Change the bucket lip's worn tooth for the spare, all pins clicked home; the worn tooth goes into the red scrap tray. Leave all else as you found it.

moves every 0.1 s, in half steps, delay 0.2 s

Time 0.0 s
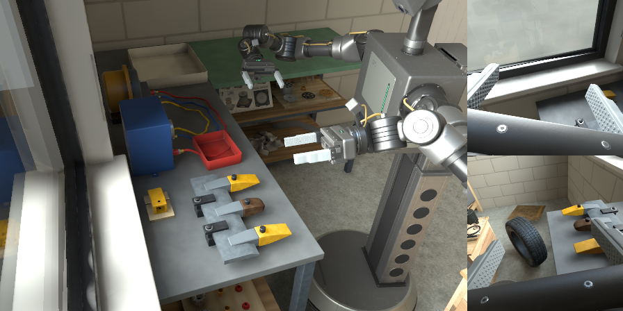C537 R536661572527524407405489469110e565666673 L537629431402515491496530595110e643636391

hold
B502500504
B506500516
B513500532
L499502496 B519501548
R496502492 B525501560
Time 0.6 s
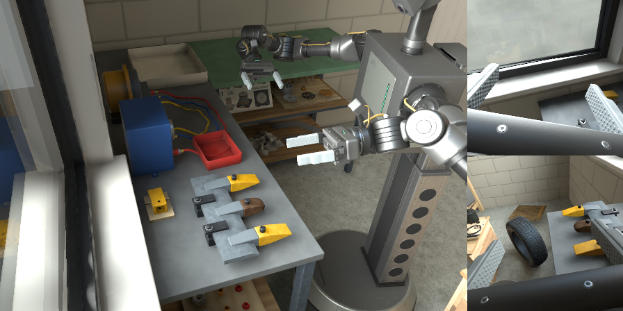C537 R534661569530524408406489467110e563666672 L539629429402515488493530595110e645636391

B528502569
L502502496 B530502573
B531502576
B530502571
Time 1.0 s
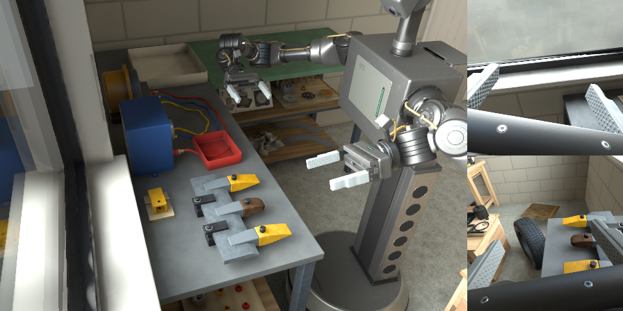C537 R521661541548524416415490449110e527666646 L555629405406515469474530592110e667638390

L500498500 B528502567
B523501556
B517501542
B511501527
